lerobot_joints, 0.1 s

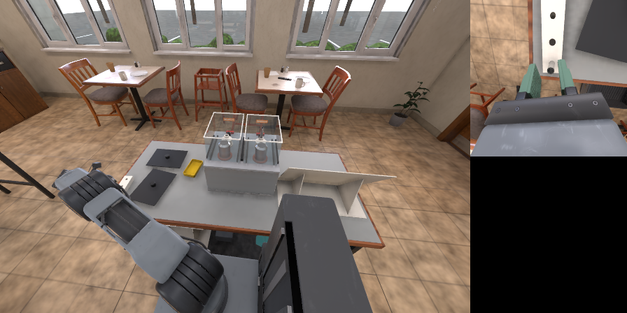R joints 24 63 57 -26 47 -112, 631 -318 855, 10 -39 -91, -97 -25 0, 32. Torso joints 495. Base. Head -83 43. Camera -50 84 1529, 9 -73 -68, -99 -12 0
{"j1.pos": 23.8, "j2.pos": 63.4, "j3.pos": 57.4, "j4.pos": -26.0, "j5.pos": 46.7, "j6.pos": -112.1, "grip.pos": 34, "t1.pos": 495.4, "forward.pos": 0.0, "left.pos": 0.0, "turn_left.pos": 0.0, "pan.pos": -83.1, "tilt.pos": 43.0}

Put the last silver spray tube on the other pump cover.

{"j1.pos": 23.7, "j2.pos": 64.1, "j3.pos": 57.9, "j4.pos": -26.5, "j5.pos": 45.7, "j6.pos": -111.3, "grip.pos": 34, "t1.pos": 495.4, "forward.pos": 0.1, "left.pos": 0.0, "turn_left.pos": 0.0, "pan.pos": -83.1, "tilt.pos": 43.0}
